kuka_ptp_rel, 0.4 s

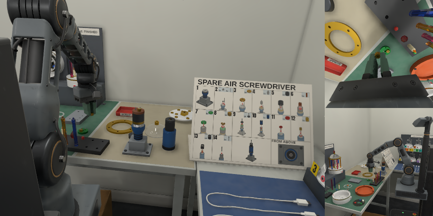R joints 0 18 107 -1 55 -43, 489 0 105, 0 -1 -100, -69 73 -1, 11. Torso joints 386. Base. Camera -341 -247 447, 93 -5 -36, -4 -100 5

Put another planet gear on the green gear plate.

PTP_REL {A1 -5.35, A2 9.70, A3 -5.31, A4 -0.14, A5 -4.08, A6 12.44}
GRIP(0.3)
